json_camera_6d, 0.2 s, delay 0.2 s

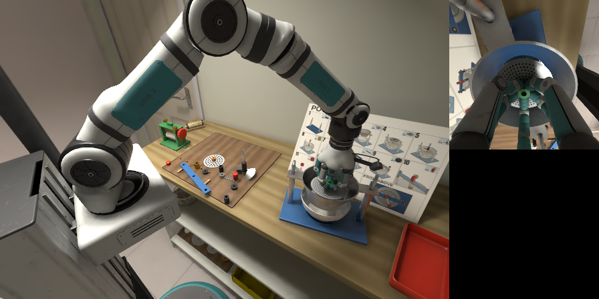R 349 110 665, 9 82 56, -99 1 16, 14, tips 0 -15 145, 14 -5 145, 9 12 146, -9 12 145, -15 -5 146. Base. Camera 1650, -10 -82 -56
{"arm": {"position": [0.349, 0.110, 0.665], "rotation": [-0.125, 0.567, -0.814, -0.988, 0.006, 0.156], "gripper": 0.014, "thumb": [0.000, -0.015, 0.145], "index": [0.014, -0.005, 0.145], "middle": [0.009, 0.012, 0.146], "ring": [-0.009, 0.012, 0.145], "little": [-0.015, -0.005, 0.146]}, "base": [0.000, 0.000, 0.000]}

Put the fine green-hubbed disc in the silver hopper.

{"arm": {"position": [0.350, 0.128, 0.678], "rotation": [-0.126, 0.567, -0.814, -0.987, 0.010, 0.160], "gripper": 0.001, "thumb": [0.000, -0.005, 0.140], "index": [0.000, -0.002, 0.136], "middle": [-0.002, 0.001, 0.137], "ring": [0.000, 0.000, 0.137], "little": [0.001, 0.001, 0.136]}, "base": [0.000, 0.000, 0.000]}
